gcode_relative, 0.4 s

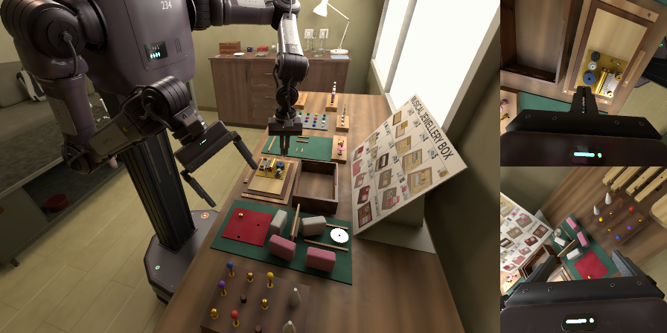R 439 -182 230, 56 7 -82, -36 -88 -32, 110. L 412 183 90, 0 0 -100, -92 -39 0, 4. Base. Camera 674 -489 550, -42 69 -59, 87 49 -5

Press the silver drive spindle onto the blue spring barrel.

T1 G91 G1 X0.0 Y-0.4 Z-0.1
T2 G91 G1 X-6.6 Y-13.9 Z-12.7 A0.0 B0.0 C0.0 S0.0
